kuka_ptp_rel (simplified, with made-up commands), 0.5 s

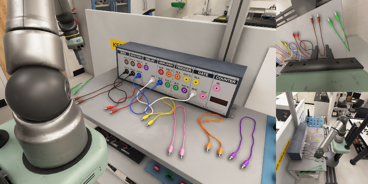R joints -50 33 0 99 -13 58 -109, 393 355 988, 5 -24 -97, 22 95 -22, 24. Torso joints 570. Base. Camera -78 -336 1306, 69 50 -53, 59 -81 1

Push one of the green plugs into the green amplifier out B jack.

PTP_REL {A1 7.89, A2 12.09, A3 12.65, A4 -6.52, A5 6.45, A6 1.88, A7 -23.66}
